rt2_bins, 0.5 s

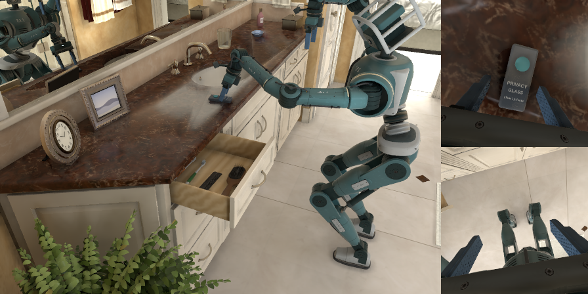R 352 1 431, 0 0 -100, 0 -100 0, 110. L 677 248 211, 34 5 -94, 16 -99 1, 75. Camera 14 1683 925, 36 -76 -54, -90 -43 0

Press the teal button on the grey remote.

0 128 128 128 128 128 128 0 128 126 122 128 128 126 102
